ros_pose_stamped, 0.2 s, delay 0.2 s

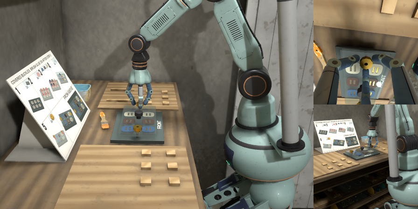R 397 -94 61, -1 0 -100, -92 40 1, 36, tips 0 -25 147, 23 13 146, -23 13 147. Base. Camera 361 1170 539, -3 -93 -36, -100 2 3
pose: {position: {x: 0.3969, y: -0.0937, z: 0.0612}, orientation: {x: 0.548, y: -0.837, z: -0.003, w: 0.003}}
gripper: {position: 0.0357}
thumb: {thumb_x: 0.0000, thumb_y: -0.0254, thumb_z: 0.1467}
index: {index_x: 0.0225, index_y: 0.0129, index_z: 0.1465}
middle: {middle_x: -0.0227, middle_y: 0.0130, middle_z: 0.1468}
base: {forward: 0.0000, left: 0.0000, turn_left: 0.000}

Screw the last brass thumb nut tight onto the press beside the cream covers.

pose: {position: {x: 0.3969, y: -0.0938, z: 0.0631}, orientation: {x: 0.493, y: -0.870, z: -0.003, w: 0.003}}
gripper: {position: 0.0138}
thumb: {thumb_x: 0.0000, thumb_y: -0.0211, thumb_z: 0.1469}
index: {index_x: 0.0206, index_y: 0.0119, index_z: 0.1458}
middle: {middle_x: -0.0143, middle_y: 0.0081, middle_z: 0.1469}
